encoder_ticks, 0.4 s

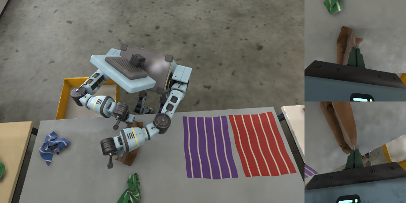R joints 134 14 -80 103 103 -100 87, 428 -4 947, -1 0 -100, 7 -100 0, 2. L joints 133 0 -82 48 91 -102 53, 630 20 944, 0 1 -100, 8 -100 -1, 2. Torso joints 299. Base. Camera 707 327 2000, -41 -20 -89, -34 94 -5
3573,2211,1138,3222,3222,913,3039,2,3556,2052,1119,2597,3082,883,2656,2,299,0,0,2048

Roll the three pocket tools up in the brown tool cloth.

3575,2198,1134,3214,3218,911,3043,4,3550,2071,1125,2617,3085,888,2658,0,299,0,0,2048
